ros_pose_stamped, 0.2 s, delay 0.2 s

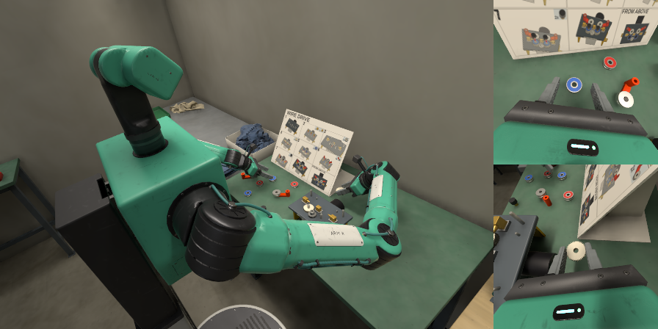R 686 -7 76, -18 73 -66, 97 24 1, 37. L 558 345 52, 69 -25 -68, -34 -94 0, 63. Base. Camera -4 -575 851, 37 74 -56, 82 -54 -18
right_pose: {position: {x: 0.6864, y: -0.0067, z: 0.0760}, orientation: {x: -0.560, y: -0.720, z: -0.254, w: 0.322}}
right_gripper: {position: 0.0371}
left_pose: {position: {x: 0.5581, y: 0.3449, z: 0.0516}, orientation: {x: 0.902, y: -0.158, z: 0.397, w: 0.071}}
left_gripper: {position: 0.0630}
base: {forward: 0.0000, left: 0.0000, turn_left: 0.000}

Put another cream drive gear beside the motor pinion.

right_pose: {position: {x: 0.6285, y: -0.0252, z: 0.1403}, orientation: {x: -0.564, y: -0.714, z: -0.256, w: 0.327}}
right_gripper: {position: 0.0289}
left_pose: {position: {x: 0.5580, y: 0.3450, z: 0.0515}, orientation: {x: 0.902, y: -0.158, z: 0.397, w: 0.070}}
base: {forward: 0.0000, left: 0.0001, turn_left: 0.000}
